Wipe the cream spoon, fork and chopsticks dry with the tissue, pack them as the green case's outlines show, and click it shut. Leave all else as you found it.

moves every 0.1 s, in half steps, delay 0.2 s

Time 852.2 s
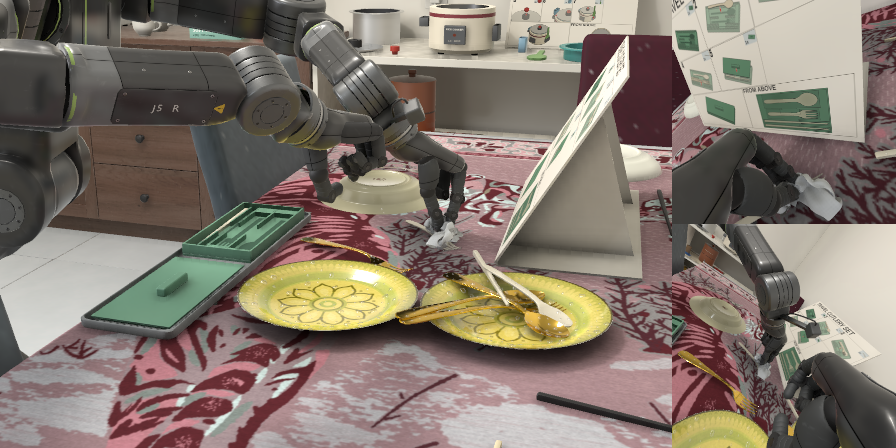C518 R506576515522594527559466573009t518530606i518564608m507544574r490541566l478539560e417529445 L540603563507599485409500458000t516461626i525450626m507452626r490457556l478458551e484538632

L500506498
L503512494
L503516492
L504512491
L506506487
L509506483t500486495m499506497
L507502481t500484495i497509497m498507497e493514470
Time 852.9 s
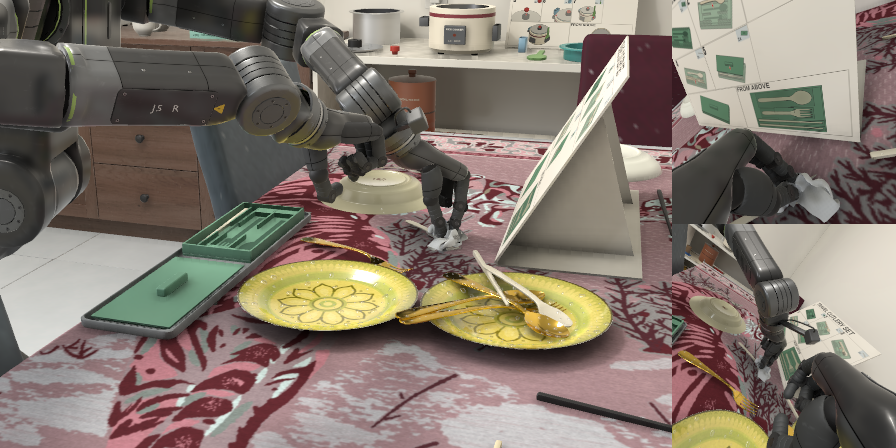C518 R506576515522594527559466573009t518530606i518564608m507544574r490541566l478539560e417529445 L542605561507599486409500458000t516461626i525450626m507452626r490457556l478458551e483540628

L507496483t500482493m498508496e492516476
L502484490t500481493i497510496e496514489
L493474503t500485495i498507497m500505497e499510506
L479480517t500487496i498506498e502508525
L471492525
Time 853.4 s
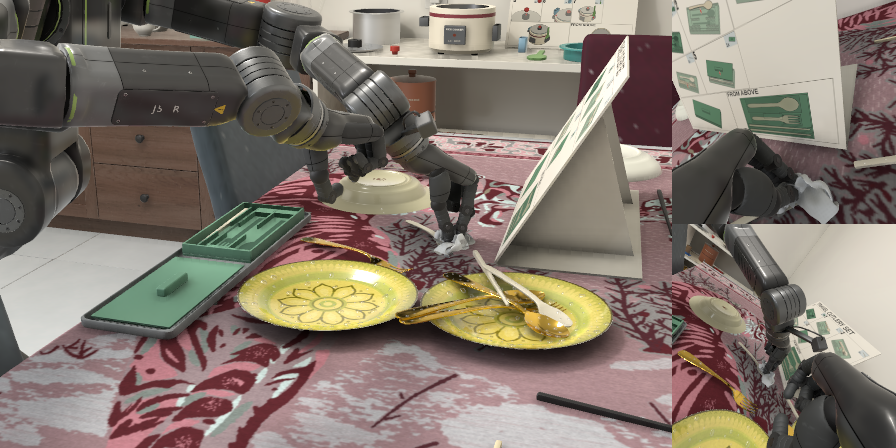C518 R506577515522594527559466573009t518530606i518564608m507544574r490541566l478539560e417529445 L544604557507599486409500458000t516462626i525451625m505453626r490457556l478458551e482543624

L474506520
L484512511
L494514501
L499512494
L502508486
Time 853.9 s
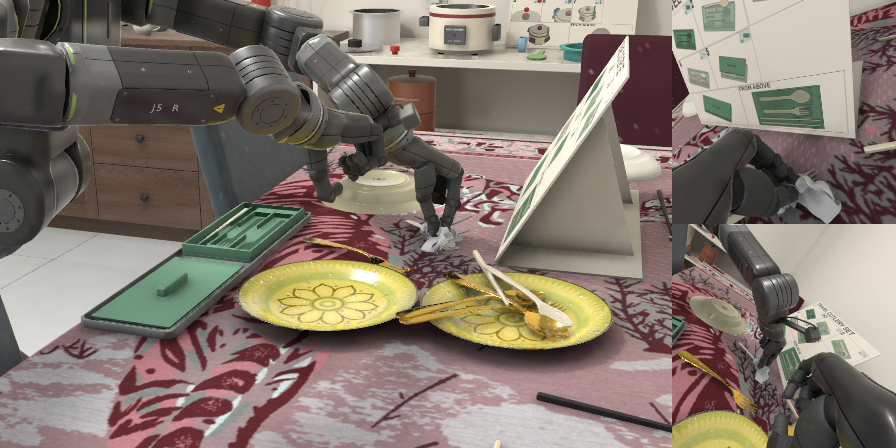C518 R506576515522594527559466573009t518530606i518564608m507544574r490541566l478539560e417529445 L539605561507599485409500458000t516462626i525451625m506453626r490457556l478458551e482545630

L505504483t500486496
L508502479t500484495i497507497
L509496481t500483494i497508497m500507497
L504480489t500486495i497507497m500506497
L500458498t500488496i498506498m499505498
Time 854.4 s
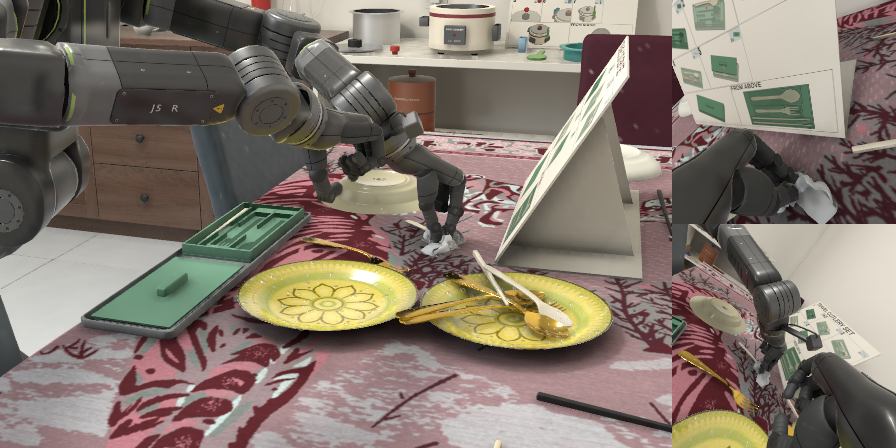C518 R506576515522594527559466573009t518530606i518564608m507544574r490541566l478539560e417529445 L540606556507599486409500458000t516461626i525450626m506452626r490457556l478458551e481546624

L498434502
L499416504e513454506
L499406506e512446510
L498404514500502500500
L497418538496512501500
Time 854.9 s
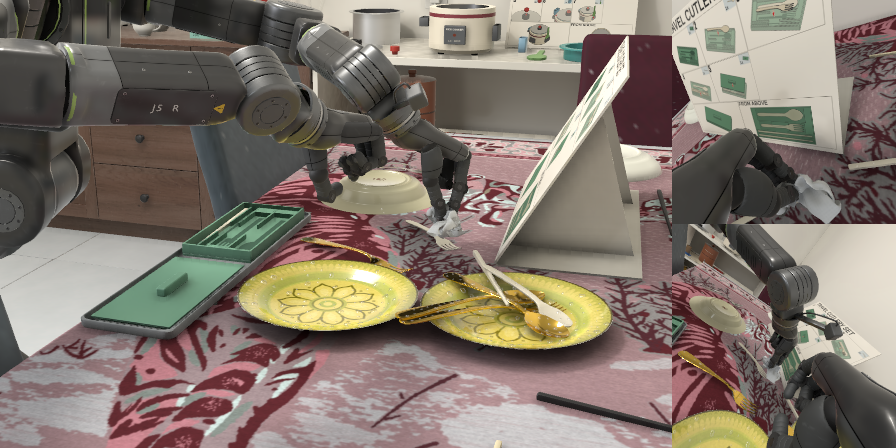C518 R506576515522594527559466573009t518530606i518564608m507544574r490541566l478539560e417529445 L541592555507599485409500458000t516462626i525451625m506453626r490457556l478458551e483537626

L497436564492524501500
L495454586488532500500t500485495i497506498m500505497
L495464599486534500500t500483494i497507497m500506496e486496638
L494468603486536500500t501482494i497508497m500507496e473494637
L494468601486536500500t501480493i497509497e463496627
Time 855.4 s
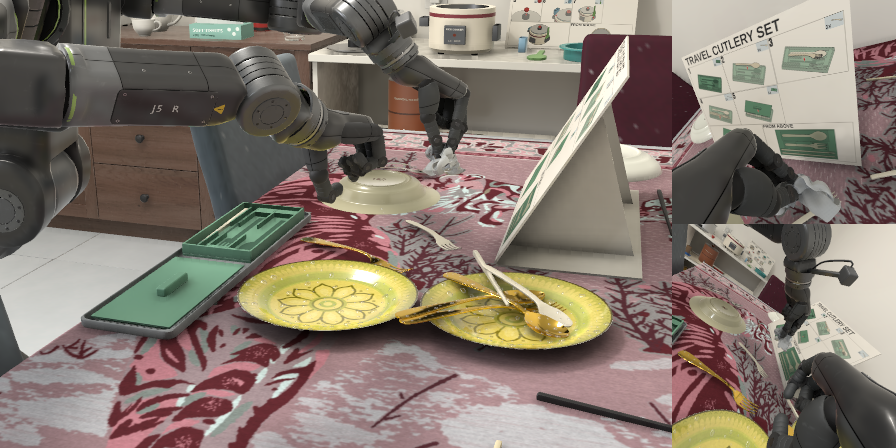C518 R506576515522594527559466573009t518530606i518564608m507544574r490541566l478539560e417529445 L540574569504598478403499475000t516462626i525451625m506453626r490457556l478458551e484532652

L494468601486536500500t501479492i496510496m498509495e455498618
L494468603486536500500t500478492i496511496
L496468603486536500500
L496468603486536500500m500509495
L496468601486536500500t501481493i496508497m501508496
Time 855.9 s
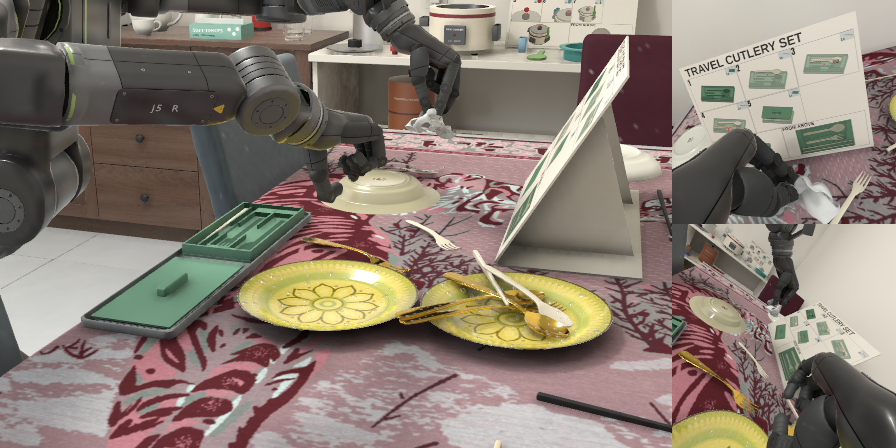C518 R506576515522594527559466573009t518530606i518564608m507544574r490541566l478539560e416529445 L539566595496594466400498507000t516461625i525451625m505453625r490457556l478458551e471531682

L495470597488534500500t501482493i496507497m500507496
L497480560492522501500t500480493i495508497
Lt500482494i496508497
Lt500487496i498505498m499505497
Li498506498
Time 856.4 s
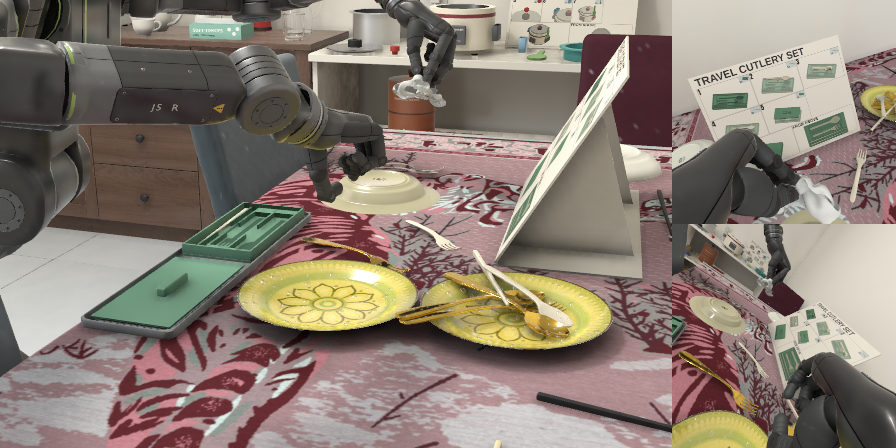C518 R506576515522594527559466573009t518530606i518564608m507544574r490541566l478539560e417529445 L538559616487590459405501532000t516461626i525451625m506453626r490457556l478458551e462532693

L496498501
hold
hold
hold
hold
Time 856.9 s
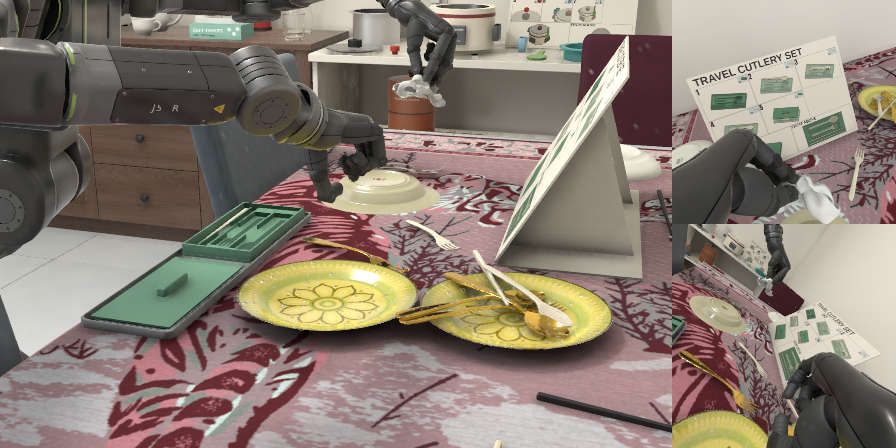C518 R506576515522594527559466573009t518530606i518564608m507544574r490541566l478539560e416529445 L538560616486590459405500532000t516461626i525451625m507452626r490457556l478458551e462532694

hold
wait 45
L500518464506486501500
L503538425510470500500
L505550401512464500500t500487496e549502442
L505548403510462500500e551504430
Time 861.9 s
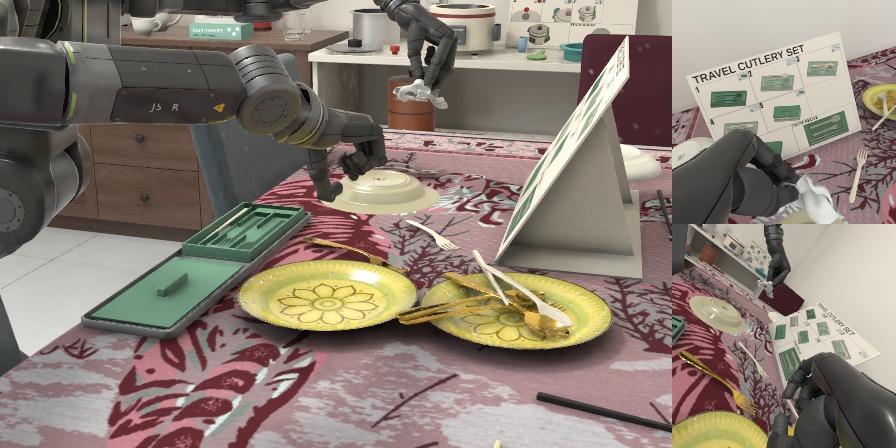C518 R506576515522594527559466573009t518530606i518564608m507544574r490541566l478539560e417529445 L538564609490592462403499523000t516461626i525451625m507452626r490457556l478458551e466532690

L505546405512462500500t500485495i497507497m499506497
L502546407513462498500t500483494i497508497m499507496
L502548407512464500500t501482494i496509497m499508496
L504548407510464500500t501480492i496510496m499509495
L506548408510462500500t501478492i496511496e535514374
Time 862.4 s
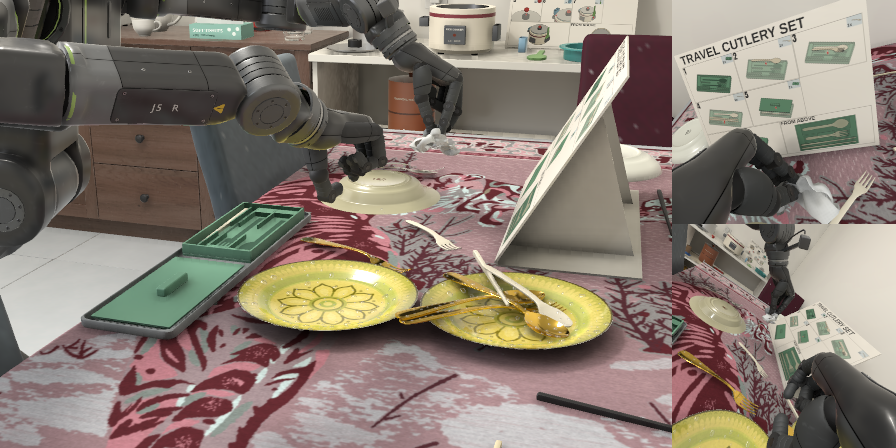C518 R506576515522594527559466573009t518530606i518564608m507544574r490541566l478539560e417528445 L540577584501595470401498490000t516461626i525450626m507452626r490457556l478458551e479535667

L504548411510464500500e525510370
L503548427511470498500
L502552445508476499500
L499558469504486499500t500480493i496509497m497508496
L498560487t500482493i496508497
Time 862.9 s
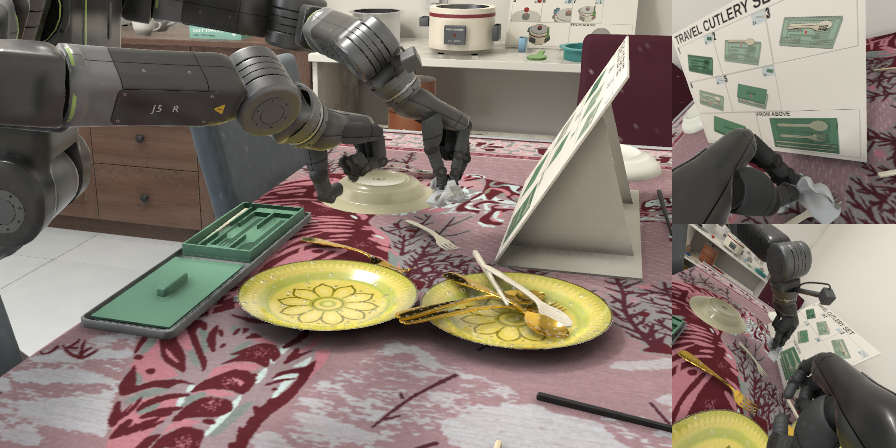C518 R506576515522594527559466573009t518530606i518564608m507544574r490541566l478539560e416529445 L542591563508598480408500461000t517461626i526451625m508452626r490457556l478458551e484540637

L498552500t500484494i496507497m498507496
L500542502t500488496i497506498m500505498
L498530500
L498524500m500504498
L501516496
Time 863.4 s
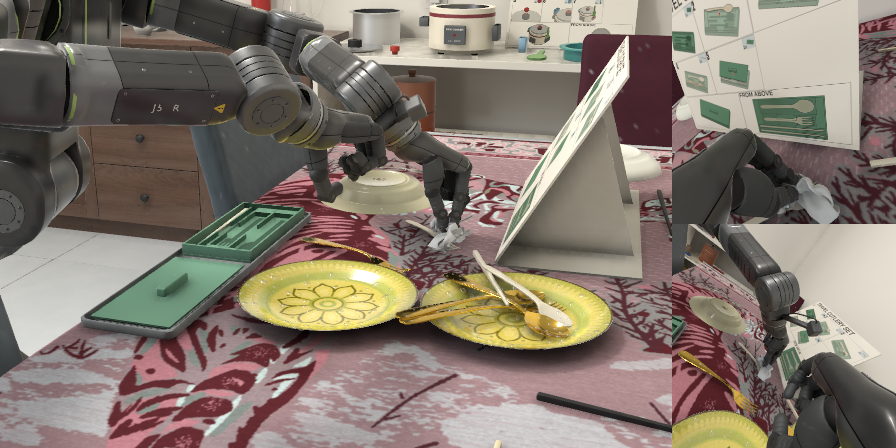C518 R506576515522594527559466573009t518530606i518564608m507544574r490541566l478539560e417529445 L542604561509598481409500459000t516462626i525451625m506453626r490457556l478458551e482547633

L503510492
L504508487t500485495m499505497
L507506483t500483494i497507497
L504506489t500482494i496508497m499506497
Lt501480493m500507496
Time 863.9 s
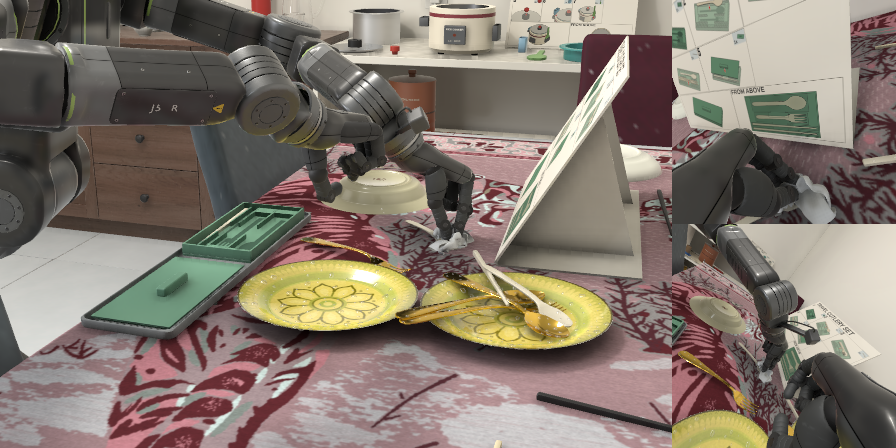C518 R506576515522594527559466573009t518530606i518564608m507544574r490541566l478539560e417529445 L544606558509598481409501460000t516462626i525451625m505453625r490457556l478458551e481548628

L492502511t501478492i496509496m500508496e503496509
L488500520
L491492519t501478492
L492482513
L485480503t500480493i497510496m498508496
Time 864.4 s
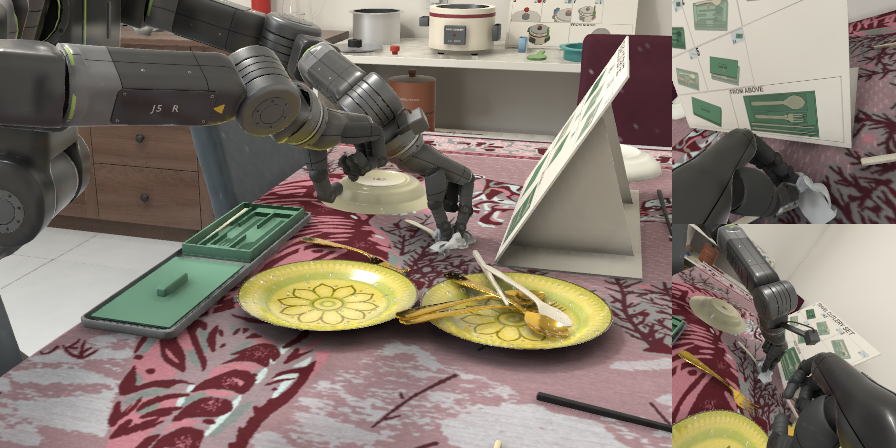C518 R506576515522594527559466573009t518530606i518564608m507544574r490541566l478539560e417529445 L543606560509598481409501460000t516461626i525450626m507453626r490457556l478458551e481547631

L476488500t500486495i497507497m498505497
L478502498t499488496i497507498
L486514498
L493516495
L499510492m500504498
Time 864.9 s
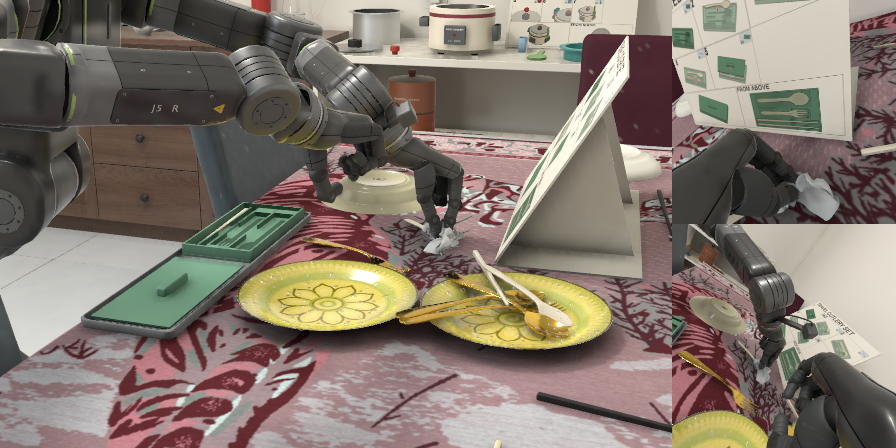C518 R506576515522594527559466573009t518530606i518564608m507544574r490541566l478539560e417529445 L539605560509598481409501459000t516461626i524450626m506453625r490457556l478458551e481548632

L504506487t500486496m500505498
L507504483t500485495i498508497
L504502487t500483494i497509497m500506497
L501502496t500481493i497509496m499507496
L494502509t501479492i496510496m499508496
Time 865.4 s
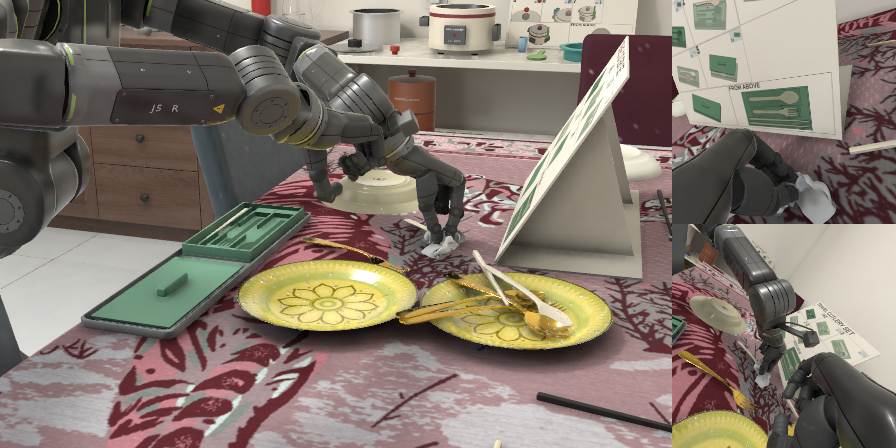C518 R506576515522594527559466573009t518530606i518564608m507544574r490541566l478539560e417529445 L540606556509598481409501459000t516461626i525450626m506453625r490457556l478458551e481548628

L491500519t501477491i496510496m499508495
L491490519
L496476513e506482511
L499450506
L500428502t500483494i498508497m498506497
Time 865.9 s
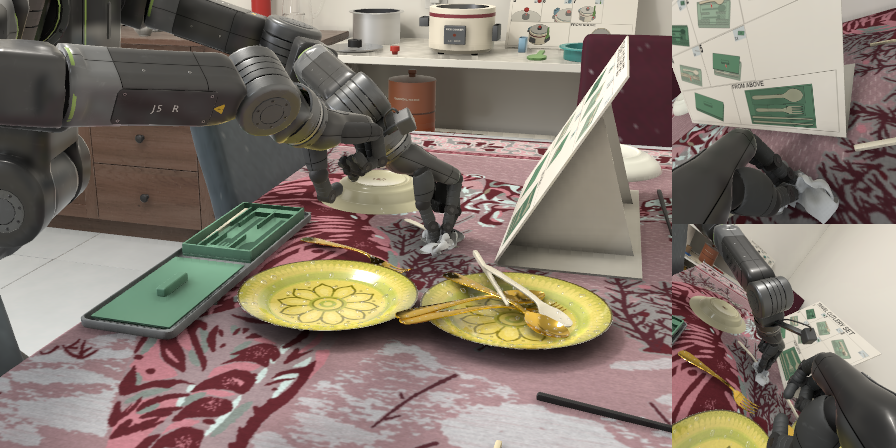C518 R506576515522594527559466573009t518530606i518564608m507544574r490541566l478539560e417529445 L539604559509598481409501459000t516461626i524451625m507453625r490457556l478458551e481547631

L498410502t500487496i499506498m499504498
L497402508500502502500
L497410526498508502500e512454537
L498424546494516501500e506462566
L499442573492526501500e496478601
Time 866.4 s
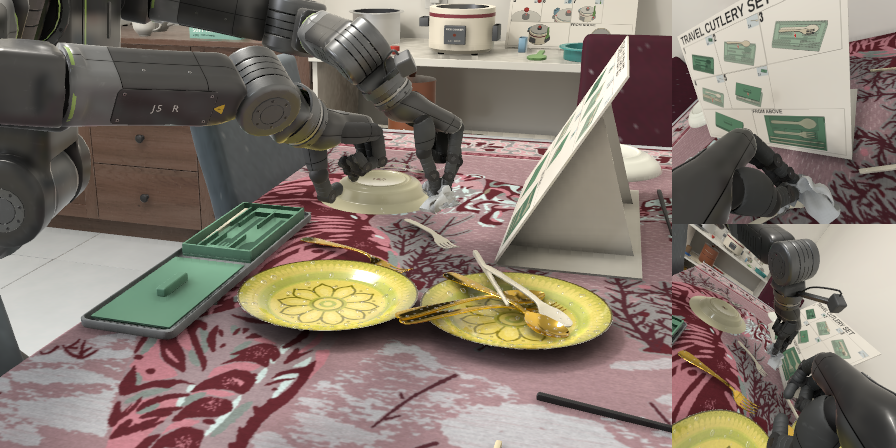C518 R506576515522594527559466573009t518530606i518564608m507544574r490541566l478539560e417529445 L539583561508598480408500462000t516462626i525451625m507453625r490457556l478458551e484537636

L498456591490534500500e484488621
L498466601488536500500t500484495i497507497m499506497e472494631
L499466599488536500500t500483494i497508497
L498464601488538500500t500484495i497507497
L496464601488538500500t499486495m498505497
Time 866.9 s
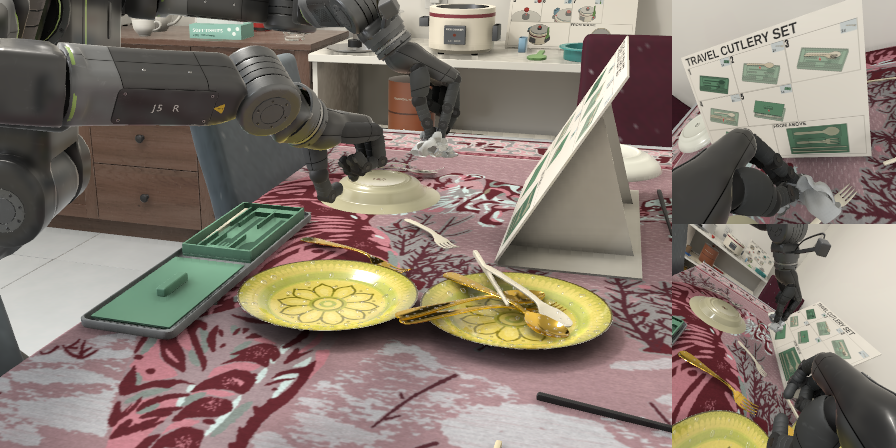C518 R506576515522594527559466573009t518530606i518564608m507544574r490541566l478539560e417529445 L539571583501595470401498489000t517461626i525450626m507453626r490457556l478458551e479533666

L498464601488538500500i497506498
L499466599488536500500t499487496e447492578
L500466602488536500500t500486496e449492568
L497466595488536500500t500487496e456496551
L497478560492524499500t500486496
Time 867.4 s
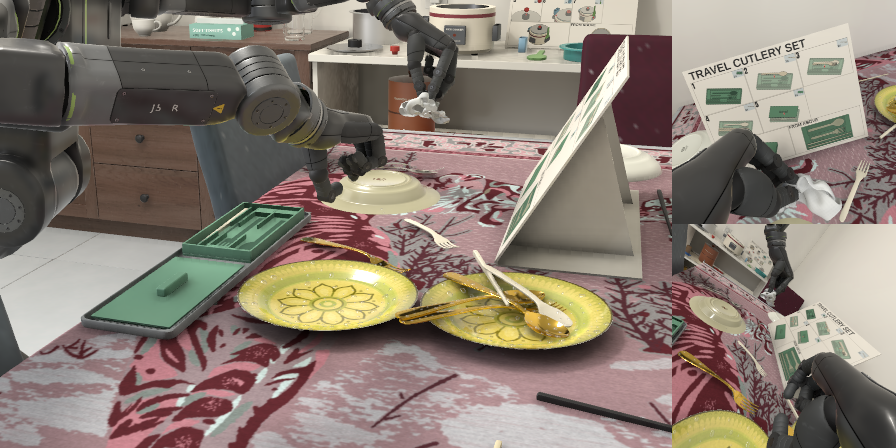C518 R506576515522594527559466573009t518530606i518564608m507544574r490541566l478539560e416529445 L538562609490592462403499523000t516462626i524451625m506453625r490457556l478458551e466532690

L498490522t500487496m500505498
Lt500486496
Lt500487496
hold
hold
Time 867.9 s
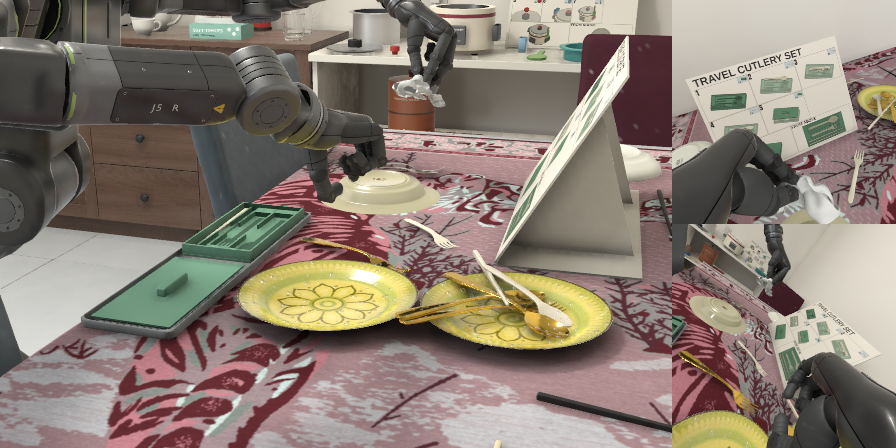C518 R506576515522594527559466573009t518530606i518564608m507544574r490541566l478539560e417529445 L538560616486590460406500533000t516462626i525450626m507452626r490457556l478458551e462532693

hold
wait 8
R507506519497504504500
R518516538495510505500
R524520549495512507500
R524520547495510505500
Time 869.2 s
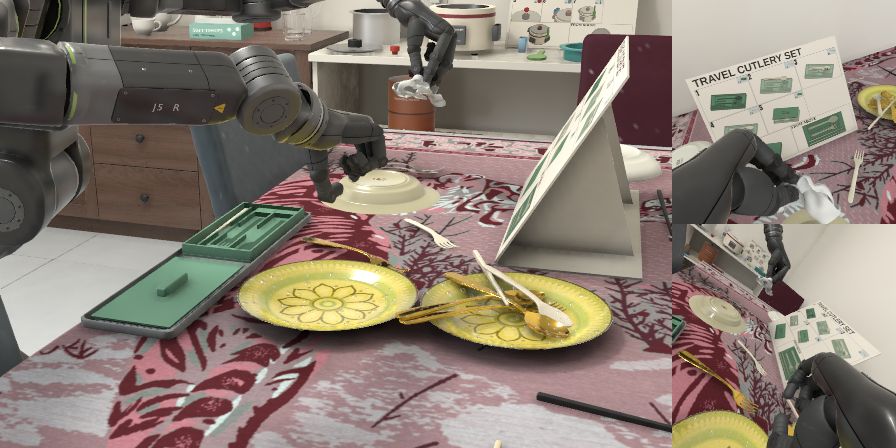C518 R507578517521595525561467572009t518530606i518564608m507544574r490541566l478539560e420530446 L538559616486591460406500533000t516462626i525450626m507452626r490457556l478458551e462532693

R522518547495510505500
R520518546495512505500e551508519
R522518547495512505500
R522518545495512505500
R522520545495512505500
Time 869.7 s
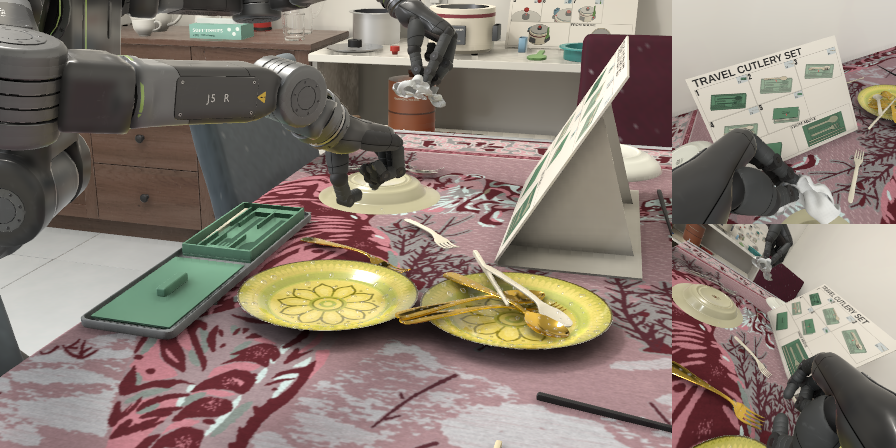C518 R513583529517597519570474567009t518530606i518564608m507544574r490541566l478539560e434533451 L538560616486591460406500533000t516462626i525450626m507452626r490457556l478458551e462532693

R522520545495510505500
R522520547495510505500
R522520547495510507500
R522520545495510507500
R522518545495512505500
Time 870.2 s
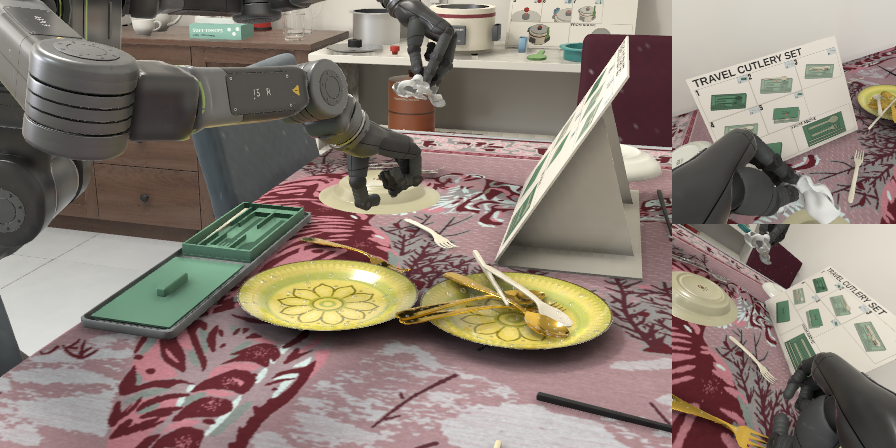C518 R520589541513598513577481560009t518530606i518564608m507544574r490541566l478539560e447538460 L538560616486591460406500533000t516462626i525450626m507452626r490457556l478458551e462532693

R522518547495512505500
R522518547495510505500e546512547
R522520545495510505500
R523520543495512505500
R521522544495512505500
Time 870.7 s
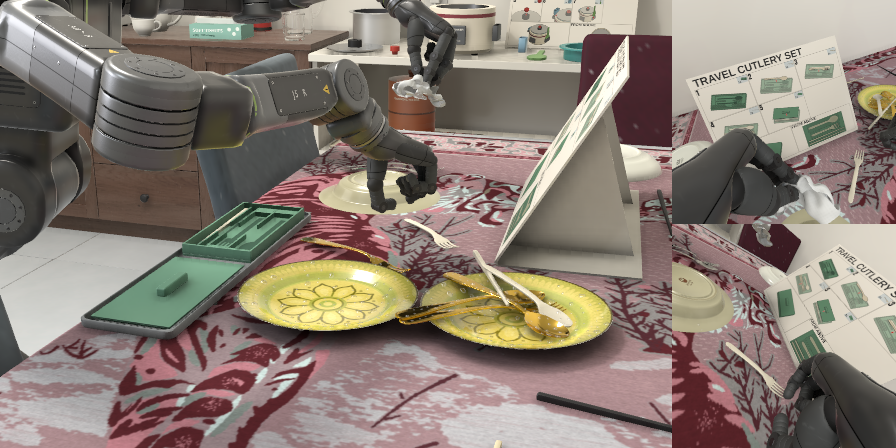C518 R526595553508599508584489553009t518530606i518564608m507544574r490541566l478539560e459542472 L538560616486591460406500533000t516462626i525450626m507452626r490457556l478458551e462532693

R522520545495510505500
R522518545495510505500
R522520545495510505500
R522520545495510505500
R521518540495510505500
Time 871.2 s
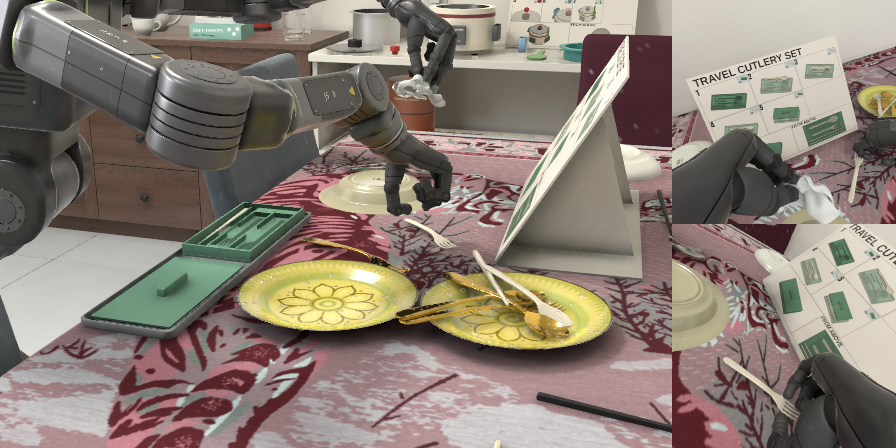C518 R532601565503600503589496545009t518530606i518564608m507544574r490541566l478539560e469547486 L538560616486591460406500533000t516462626i525450626m507452626r490457556l478458551e462532694

R512510524
R503502509
hold
hold
hold
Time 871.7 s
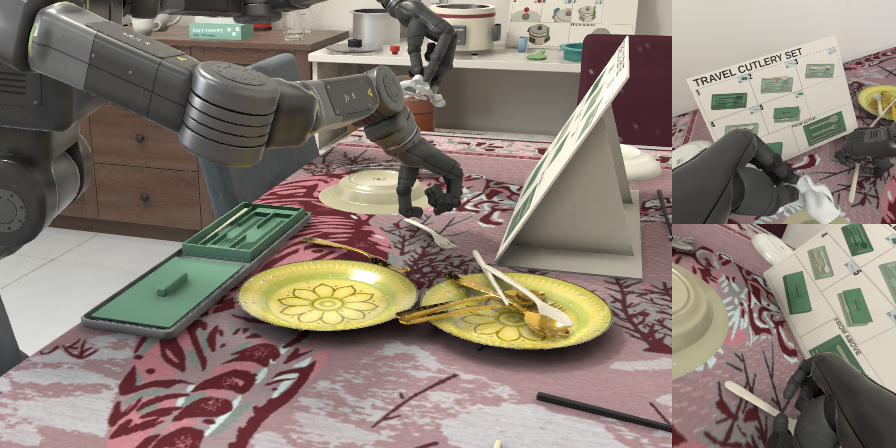C518 R536605572500600500592500540009t518530606i518564608m507544574r490541566l478539560e472548494 L538560616486590460406500533000t516462626i525450626m507452626r490457556l478458551e462532694

hold
hold
R499498496
hold
hold
hold
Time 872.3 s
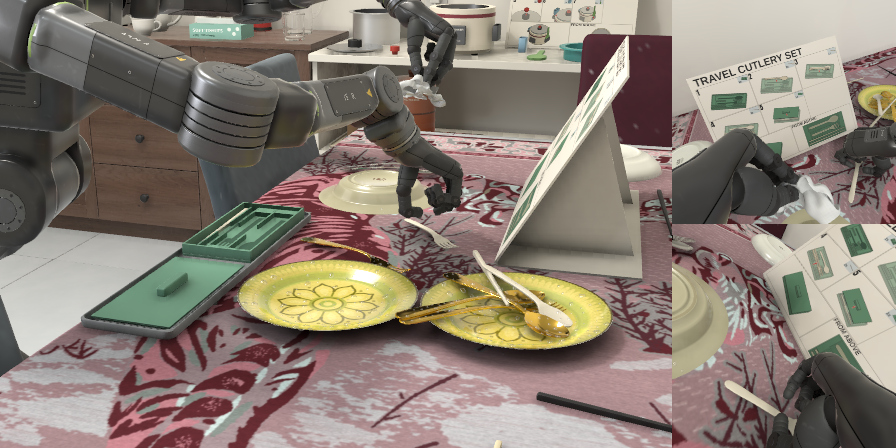C518 R536605571500600500592500540009t518530606i518564608m507544574r490541566l478539560e472548494 L538560616486590460406500533000t516462626i525450626m507452626r490457556l478458551e462532694

R498512500500502500500e501500504
R498524500
R498524500
R498522498
R498518498
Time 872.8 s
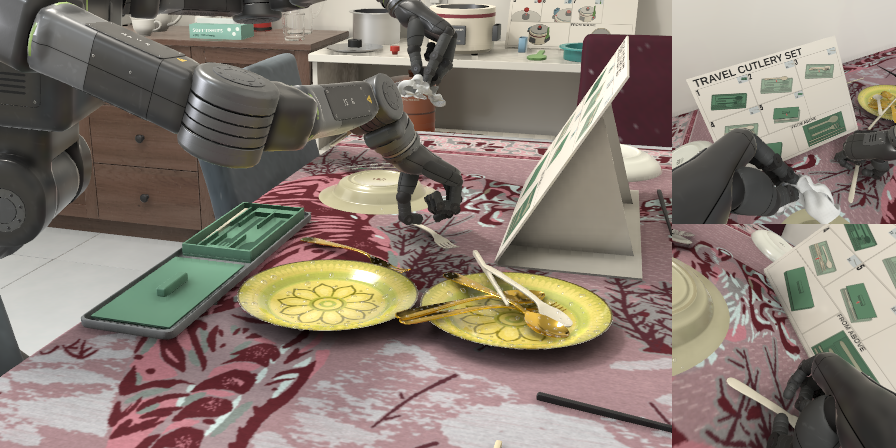C518 R536609571500600500592500540009t518530606i518564608m507544574r490541566l478539560e472549494 L538560616486590460406500533000t516462626i525450626m507452626r490457556l478458551e462532694

R498512498
R498506500
hold
hold
hold
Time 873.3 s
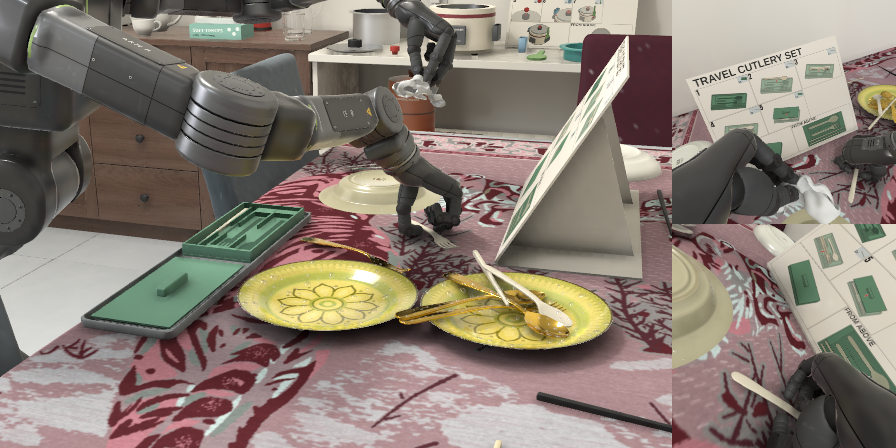C518 R536612571500600500592500539008t518530606i518564608m507544574r490541566l478539560e472551495 L538560616486590460406500533000t516462626i525450626m507452626r490457556l478458551e462532694

Rt500502500i500497500
Rt500504500i501495500
hold
Rt500503500i501495500
Rt500502500i500495500
Rt500502500
Rt500499500i499500500
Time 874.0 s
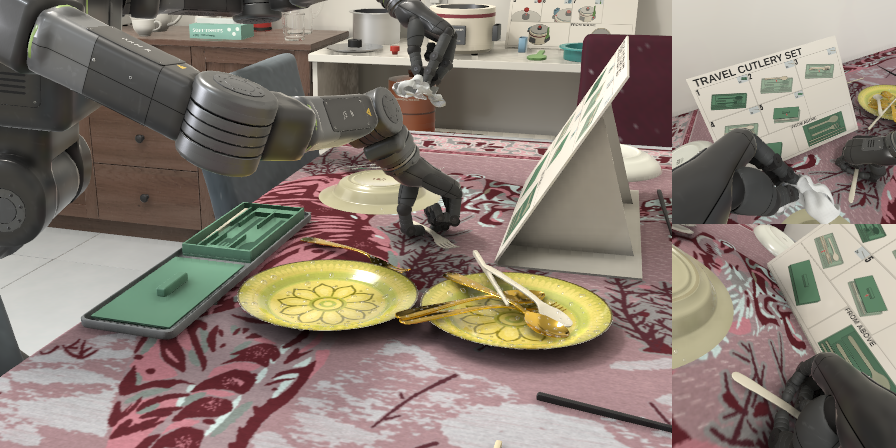C518 R536612571500600500592500539001t518535606i519557608m507544574r490541566l478539560e472551495 L538560616486590460406500533000t516462626i525450626m507452626r490457556l478458551e462532694

Rt500500499i500499499m499500499r500500499l501500499
Rt500502498i500498498m500500497r500500497l501500497
R498498498
Rt500504498i500497499m500500497r500500497
Rt500503499m500500497r500500497l501500498
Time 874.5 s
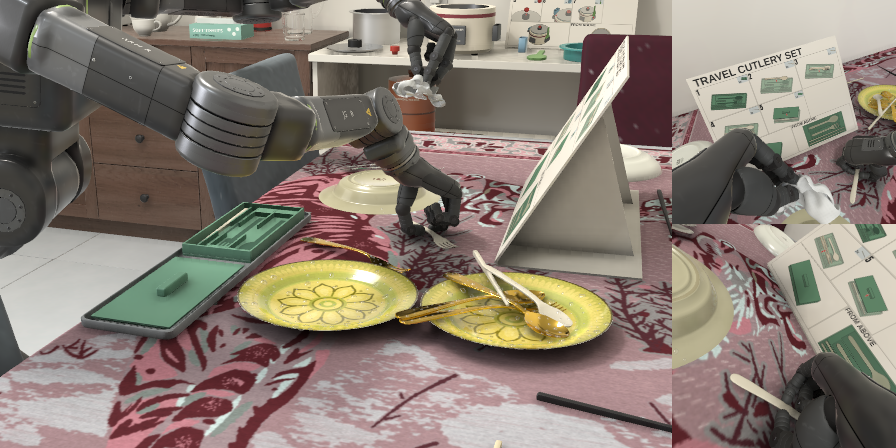C518 R536612571500600500592500539000t518535606i519556607m507544572r490540564l479539557e471551495 L538560616486590460406500533000t516462626i525450626m507452626r490457556l478458551e462532694

Rm500500497l501500498
Ri501497499m500500497r500500497l500500498
R498494500i501496499m500500497r500500497l500500498
R498486500t501503499m500500497l500501498
R498478500r500501498
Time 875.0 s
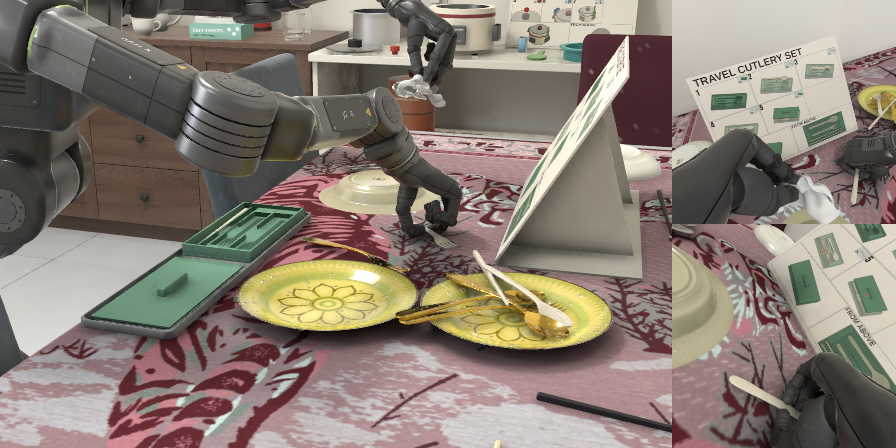C518 R536612571500600500592500539000t517535606i519555607m507544567r490540560l479539554e471551495 L538560616486590460406500533000t516462626i525450626m507452626r490457556l478458551e462532694

R498472498
R498464498
R500456498m500501499r500501499l500501499
R492452499500498500500
R482452499500496500500
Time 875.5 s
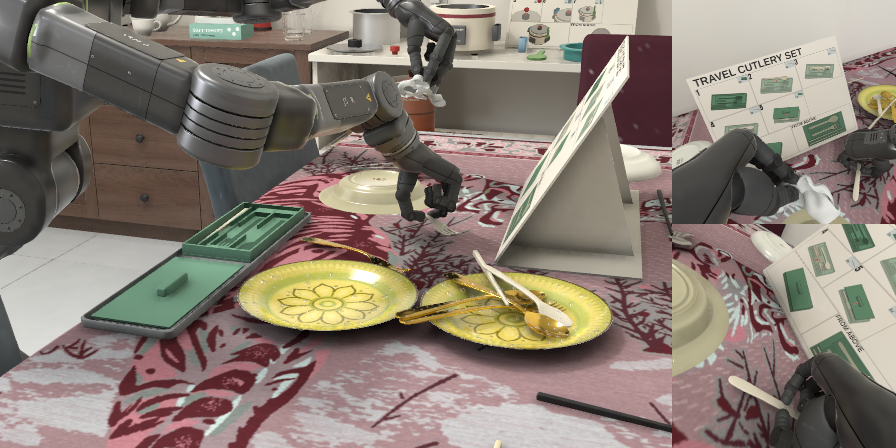C518 R536604571500600500592500539000t518535606i519555608m507544565r490541558l479540553e472548494 L538560616486590460406500533000t516462626i525450626m507452626r490457556l478458551e462532694

R464458500500488500500e496476477
R441472498500474500500e488480465
R425482499500464500500e481486458
R419490498500462502500
R419494498500462502500
